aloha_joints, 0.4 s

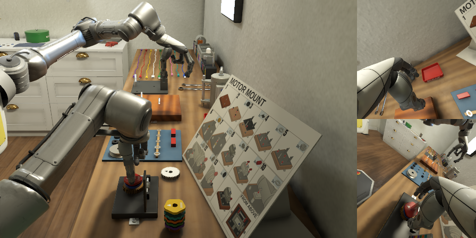R joints 69 46 -43 110 104 -78 -25, 571 -47 81, -1 2 -100, -16 99 2, 65, tips 12 10 134, 26 91 135, 7 91 135, -11 44 71. L joints 76 90 -55 118 73 -83 67, 624 418 205, 2 0 -100, -94 -33 -2, 63, tips 12 -11 134, 26 -90 135, 7 -91 135, -11 -43 71. Torso joints 541. Base. Camera 774 -746 536, -11 91 -40, 99 13 2
[1.328, 1.563, -0.967, 2.058, 1.275, -1.443, 1.177, 0.61, 0.012, -0.011, 0.134, 0.026, -0.090, 0.135, 0.007, -0.091, 0.135, -0.011, -0.043, 0.071, 1.197, 0.809, -0.748, 1.914, 1.820, -1.365, -0.428, 0.62, 0.012, 0.010, 0.134, 0.026, 0.091, 0.135, 0.007, 0.091, 0.135, -0.011, 0.044, 0.071, 0.541, 0.000, 0.000, 0.000]

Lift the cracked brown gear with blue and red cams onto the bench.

[1.328, 1.564, -0.967, 2.059, 1.275, -1.443, 1.177, 0.61, 0.012, -0.011, 0.134, 0.026, -0.090, 0.135, 0.007, -0.091, 0.135, -0.011, -0.044, 0.071, 1.132, 0.797, -0.778, 1.926, 1.761, -1.327, -0.460, 0.62, 0.012, 0.010, 0.134, 0.026, 0.091, 0.135, 0.007, 0.091, 0.135, -0.011, 0.044, 0.071, 0.541, 0.000, 0.000, 0.000]
